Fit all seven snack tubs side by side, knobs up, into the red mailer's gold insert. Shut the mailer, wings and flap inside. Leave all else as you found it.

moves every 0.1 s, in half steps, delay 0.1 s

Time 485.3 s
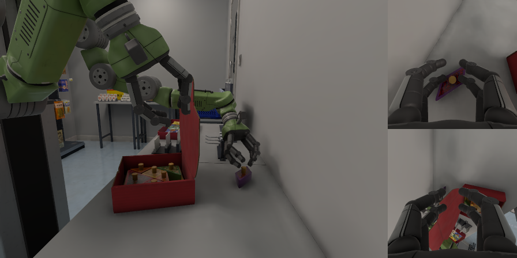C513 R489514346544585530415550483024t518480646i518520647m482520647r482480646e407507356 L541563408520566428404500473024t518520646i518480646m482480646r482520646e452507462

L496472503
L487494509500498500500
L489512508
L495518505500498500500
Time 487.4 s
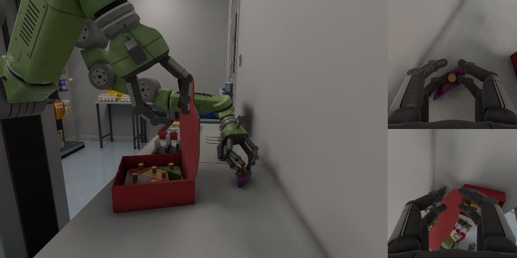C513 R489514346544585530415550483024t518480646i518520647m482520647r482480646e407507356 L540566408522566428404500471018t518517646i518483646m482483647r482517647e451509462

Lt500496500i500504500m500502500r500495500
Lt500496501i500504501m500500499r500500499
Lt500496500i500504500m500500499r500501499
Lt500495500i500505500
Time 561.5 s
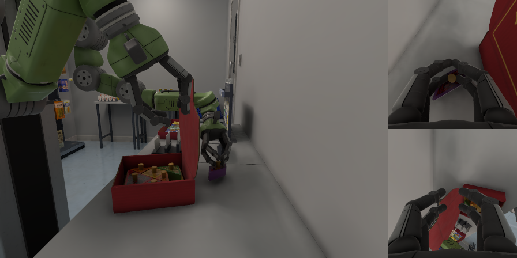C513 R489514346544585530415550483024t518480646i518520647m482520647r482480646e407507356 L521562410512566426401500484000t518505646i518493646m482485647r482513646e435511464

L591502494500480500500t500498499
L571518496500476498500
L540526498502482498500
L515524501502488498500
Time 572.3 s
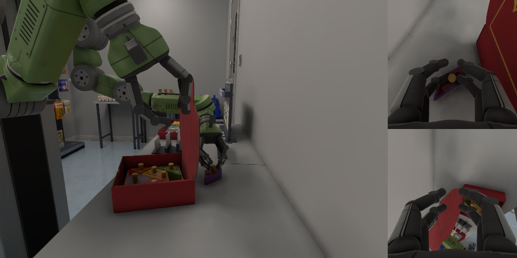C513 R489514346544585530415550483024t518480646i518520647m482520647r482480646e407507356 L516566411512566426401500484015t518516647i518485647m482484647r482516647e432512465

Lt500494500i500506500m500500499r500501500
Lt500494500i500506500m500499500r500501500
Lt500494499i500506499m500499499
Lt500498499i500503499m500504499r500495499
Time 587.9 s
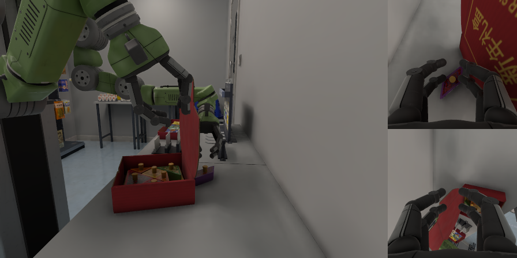C513 R489514346544585530415550483024t518480646i518520647m482520647r482480646e407507356 L509556411497565424400500504024t518520646i518480647m482480646r482520647e434507465

L498512498
hold
hold
hold
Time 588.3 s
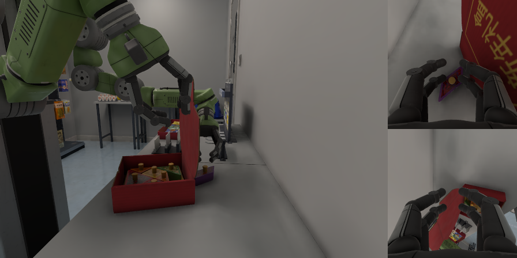C513 R489514346544585530415550483024t518480646i518520647m482520647r482480646e407507356 L508559409497565424400500504024t518520646i518480647m482480646r482520647e434508464

L496500501500494498500
L496502501500490498500
L498514500500490500500
L498526500500494500500
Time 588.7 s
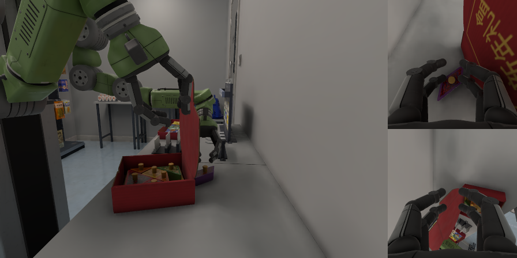C513 R489514346544585530415550483024t518480646i518520647m482520647r482480646e407507356 L508560409501565424400501499024t518520646i518480647m482480646r482520647e432509465

L498532500500496500500
L500528502
L498516502
L498504500
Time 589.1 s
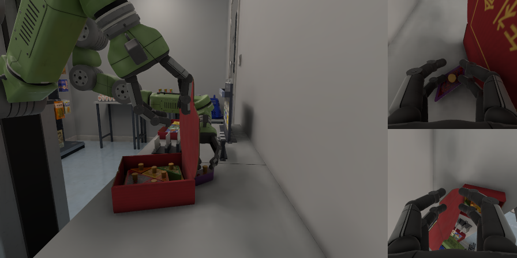C513 R489514346544585530415550483024t518480646i518520647m482520647r482480646e407507356 L508566410503565424400500497024t518520646i518480647m482480646r482520647e431511465

hold
hold
Lt500498500i500503500m500502500r500497500
Lt500496500i500505500m500505500r500495500
Li500505500
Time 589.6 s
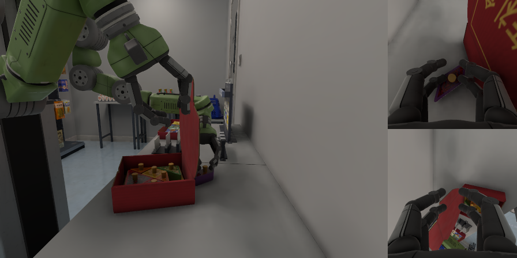C513 R489514346544585530415550483024t518480646i518520647m482520647r482480646e407507356 L508566409503565424400500497022t518519646i518481647m482480646r482519647e431511465

Lt500496500i500506500m500505500r500495500
Lt500496500i500506500m500505500r500495500
Lt500496501i500506500m500505500r500495500
Lt500496501i500506500m500500499r500500499
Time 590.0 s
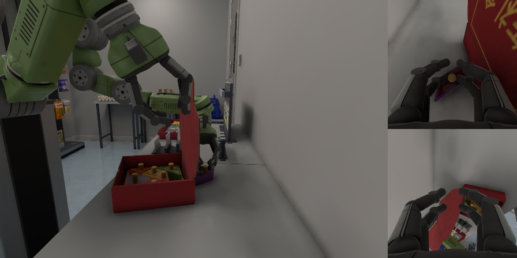C513 R489514346544585530415550483024t518480646i518520647m482520647r482480646e407507356 L508566409503565424400500497010t518514646i518488647m482485647r482515647e431511465

Lt500496500i500506499m500500499r500500499
Lt500494499i500505499
Lt500494500i500504500
Lt500495500
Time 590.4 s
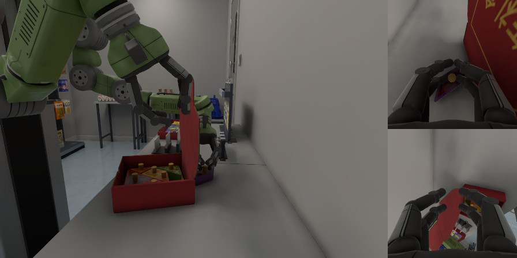C513 R489514346544585530415550483024t518480646i518520647m482520647r482480646e407507356 L508566409503565424400500497000t518509646i518494646m482484647r482515647e431511465

Lt500499499i500502499m500502499r500498499
L498496502t500498498i500505497m500506498r500494498
L504482501
L515470501t500496499i500506498m500506499r500494499
L543466502
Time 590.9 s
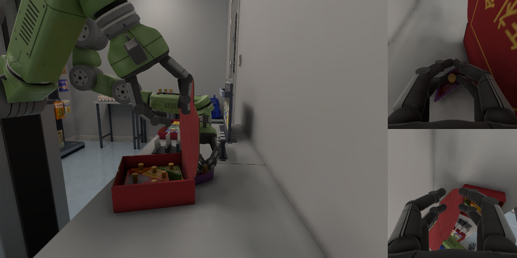C513 R489514346544585530415550483024t518480646i518520647m482520647r482480646e407507356 L509565410503565424400500497000t518508646i518495646m482485646r482514646e431511465

L572474504r500494498
L593482504502498500500t500496498m500506498r500494498
L597492505502492500500
L589496505500480498500
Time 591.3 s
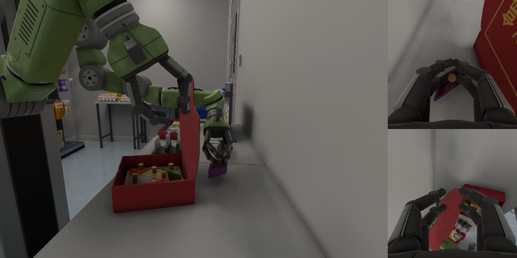C513 R489514346544585530415550483024t518480646i518520647m482520647r482480646e407507356 L522560410503565424400500496000t518507647i518495647m482485647r482514647e445506464

L578502503500470498500t500497498
L570510502502466498500
L564514504502470498500i500505498
L544524504502480498500
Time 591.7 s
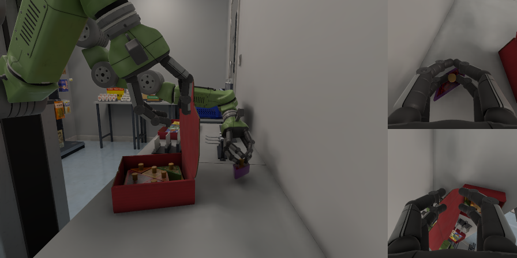C513 R489514346544585530415550483024t518480646i518520647m482520647r482480646e407507356 L540561410516565426402500479000t518508646i518495647m482485647r482514647e455502463

L523530502
Re504498499 L506522501t500497499i500504498e510514498
L500506500
hold
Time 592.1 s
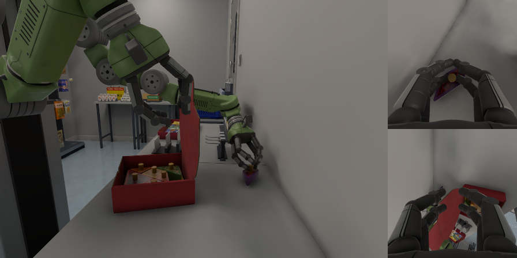C513 R490514346544585530415550483024t518480646i518520647m482520647r482480646e407507356 L547566411522566428404500471000t518508646i518495647m482485647r482514647e459502463

L496496501500500500500
hold
hold
hold
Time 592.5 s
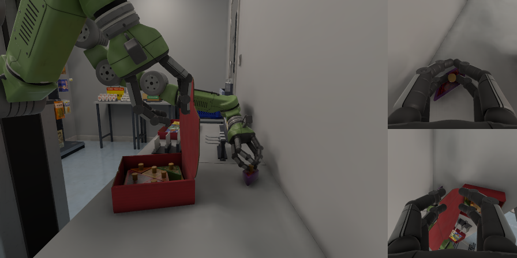C513 R489514346544585530415550483024t518480646i518520647m482520647r482480646e407507356 L547566411522566428404500471000t518508646i518495646m482485647r482514647e459503463

hold
Lt500498498i500503498
Lt500501499i500499499m500503499r500497499
Lt500508500i500490500m500498499r500502499
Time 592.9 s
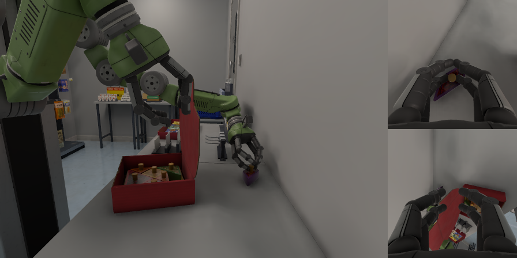C513 R489514346544585530415550483024t518480646i518520647m482520647r482480646e407507356 L547566411522566428404500471000t518508646i518495646m482485647r482514647e459503463

Lt500512501i500484501m500495500r500506500
Lt500511501m500495500r500506500
Lm500496500r500506500
Lt500502500r500502500
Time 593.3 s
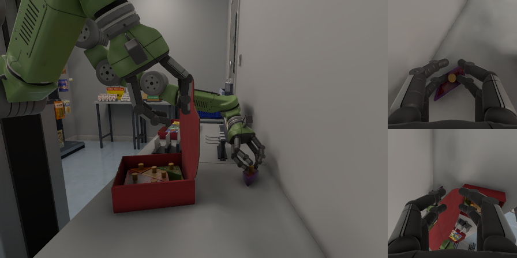C513 R489514346544585530415550483024t518480646i518520647m482520647r482480646e407507356 L547566411522566428404500471020t518519647i518483647m482482647r482518646e459503463

hold
L498496500
L498480500t500499500i500501500
L498462500498498498500
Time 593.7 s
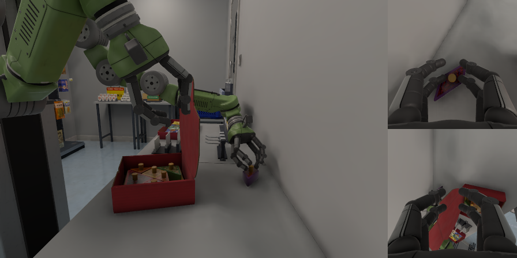C513 R489514346544585530415550483024t518480646i518520647m482520647r482480646e407507356 L547566411522566428404500471026t518521647i518479647m482480646r482520646e459503463

L497448505495488497500
L496448511491480496500
L497472517489478496500
L499502515487482496500
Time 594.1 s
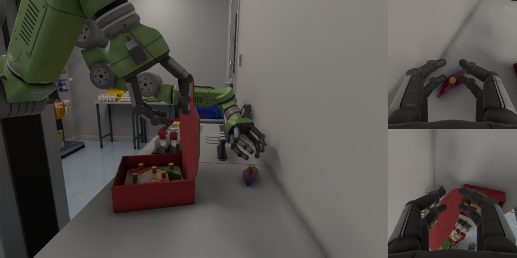C513 R489514346544585530415550483024t518480646i518520647m482520647r482480646e407507356 L547556412531562428408501462024t518520647i518480647m482480646r482520646e453504463

L498518500489486496500
L498518488491488496500
L496510489
L495502495
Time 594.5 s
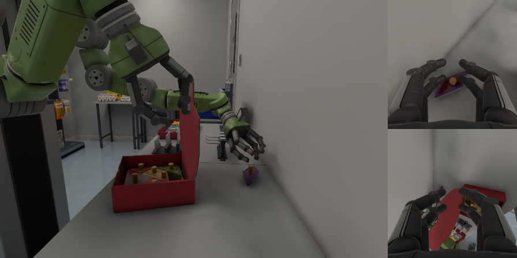C513 R490514346544585530415550483024t518480646i518520647m482520647r482480646e407507356 L548559412539556427412500453024t518520647i518480647m482480646r482520646e447509464

hold
hold
L498514500
L498528500
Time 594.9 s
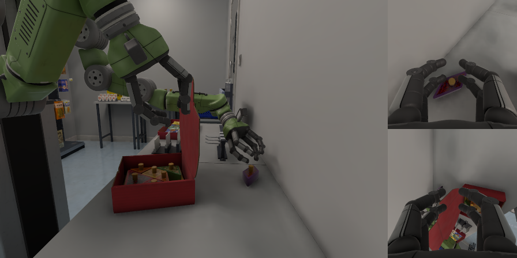C513 R489514346544585530415550483024t518480646i518520647m482520647r482480646e407507356 L547559412539556427412501453024t518520647i518480647m482480646r482520646e447510464

L498532500
L498528500
L496518501
hold
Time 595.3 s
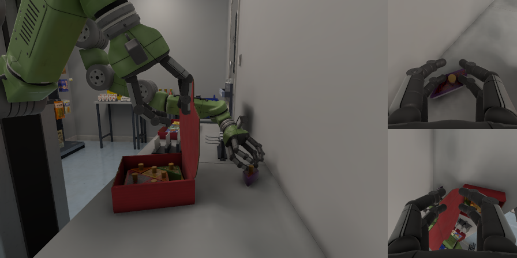C513 R490514346544585530415550483024t518480646i518520647m482520647r482480646e407507356 L547566411539556427412500453024t518520647i518480647m482480646r482520646e448511464

hold
Lt500497500i500504500m500502500r500498500
Lt500495500i500506500m500505500r500496500
Lt500495500i500506500r500496500
Lt500495500i500506499m500505500r500496500
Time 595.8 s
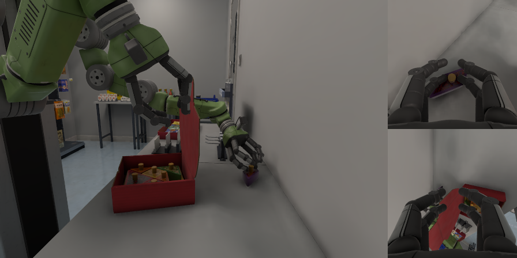C513 R489514346544585530415550483024t518480646i518520647m482520647r482480646e407507356 L547566411539556427412500453017t518516647i518484647m482482646r482518646e448511464

Lt500495500i500506499m500505500r500496500
Lt500495500i500506500m500505500r500496500
Lt500495500i500505500m500500499r500500501
Lt500495500i500505500m500499500r500501500
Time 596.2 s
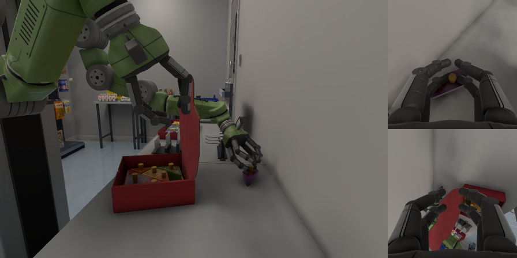C513 R489514346544585530415550483024t518480646i518520647m482520647r482480646e407507356 L547566411539556427412500453004t518510647i518490647m482486647r482515647e448511464

Lt500495500i500505500
Lt500498499i500503499m500505499r500494498
L496496501t500495497i500509496m500511496r500488496
L489480498t500497498i500506497m500508498r500491498
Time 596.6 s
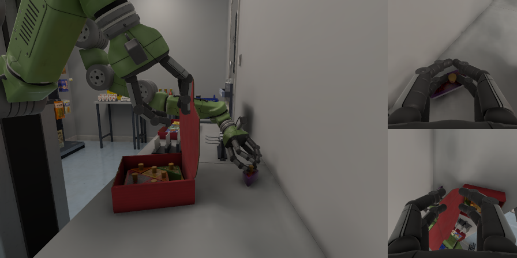C513 R489514346544585530415550483024t518480646i518520647m482520647r482480646e407507356 L547566411539556427412500453000t518507647i518494647m482486647r482515647e448511464

L475464495
L442464487498504500500
L416474480498510500500
L410488479500522500500
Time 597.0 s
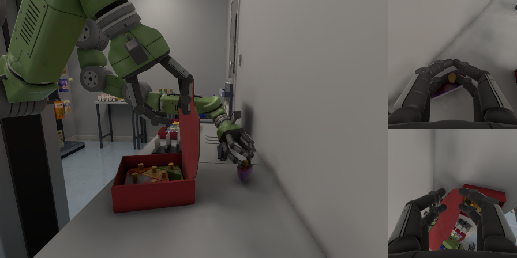C513 R490514346544585530415550483024t518480646i518520647m482520647r482480646e407507356 L539561410538556426411500454000t518507646i518494646m482486647r482514647e441512464

L419496482500534500500
L427508484498540500500
L436518486498538500500
L456530493500528500500i500504498
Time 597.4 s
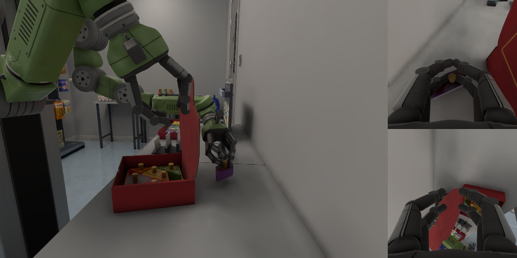C513 R489514346544585530415550483024t518480646i518520647m482520647r482480646e407507356 L522561405521556420403501475000t518507646i518494646m482486647r482514647e433514464

L475532497500518500500
L487520498500510500500
hold
Lt500498499
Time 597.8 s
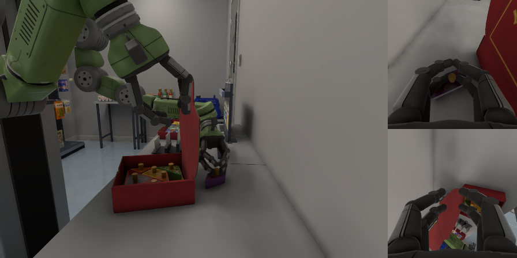C513 R489514346544585530415550483024t518480646i518520647m482520647r482480646e407507356 L517566404512556418401501486000t518507646i518494646m482486647r482514647e435515464

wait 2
Lt500502499i500499499m500504498r500496498
Lt500509500i500491500m500498499r500502499
Lt500513501i500486501m500494500r500506500
Lt500511501i500487501m500494500r500506500
Lm500494500r500505500
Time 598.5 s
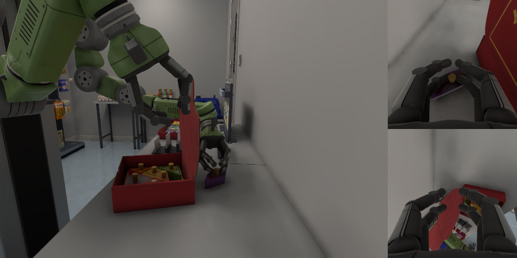C513 R489514346544585530415550483024t518480646i518520647m482520647r482480646e407507356 L517566404511556418401501487011t518515646i518488646m482484646r482516647e435515464

Lt500501500m500498500r500502500
Li500499500
L498498500
L498486500
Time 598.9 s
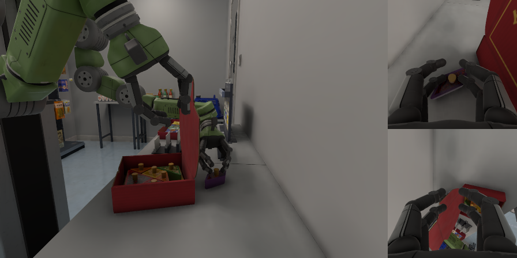C513 R489514346544585530415550483024t518480646i518520647m482520647r482480646e407507356 L517566404511556418401501487024t518520647i518480647m482480647r482520647e435515464

L500470500
L507458496
L513456493
L504464499498502500500
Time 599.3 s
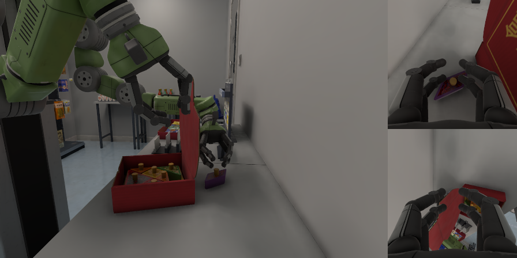C513 R489514346544585530415550483024t518480646i518520647m482520647r482480646e407507356 L519560404512556418401501486024t518520647i518480647m482480647r482520647e435514464

L491480506498504502500
L487502509498506502500
L491516506500506500500
L495516503
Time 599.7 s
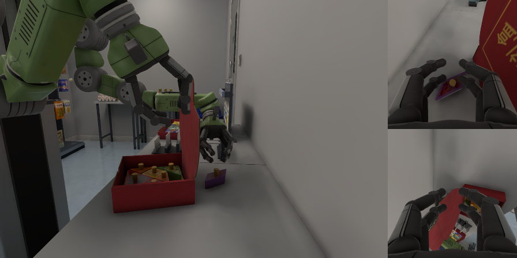C513 R489514346544585530415550483024t518480646i518520647m482520647r482480646e407507356 L518558405508555417401499489024t518520647i518480647m482480647r482520647e436512464

L498506500
hold
hold
L498514498
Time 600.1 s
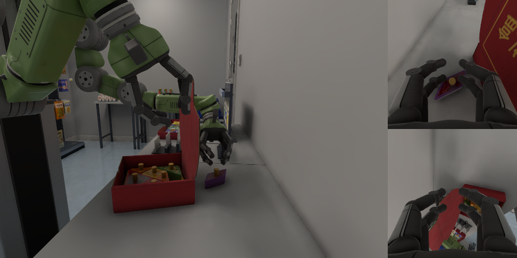C513 R489514346544585530415550483024t518480646i518520647m482520647r482480646e407507356 L517559405508556417400500490024t518520647i518480647m482480647r482520647e436513464

L498528498
L498532498
L498528500502500500500
L498516500
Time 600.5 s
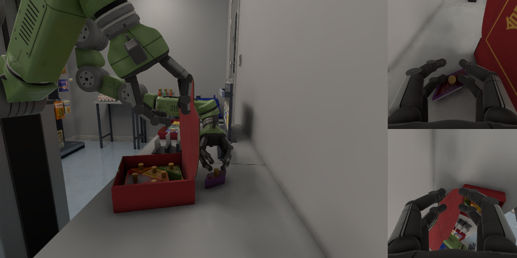C513 R489514346544585530415550483024t518480646i518520647m482520647r482480646e407507356 L517565404508556417400500490024t518520647i518480647m482480647r482520647e437514464

hold
hold
Lt500496500i500503500m500503500r500497500
Lt500494500i500505500m500505500r500494500
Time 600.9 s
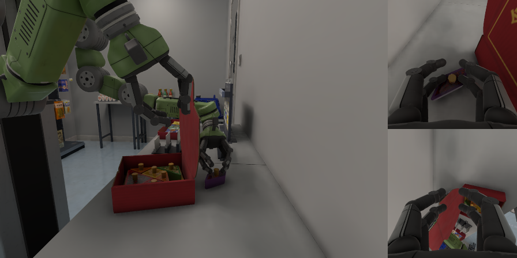C513 R489514346544585530415550483024t518480646i518520647m482520647r482480646e407507356 L517566404508556418400500490024t518520647i518480647m482480647r482520647e437514464

L498500502t500494500i500505500m500505500
Lt500494500i500505500m500505500r500494500
Lt500494500i500505500m500505500r500494500
Lt500494500i500505500m500501500r500499500
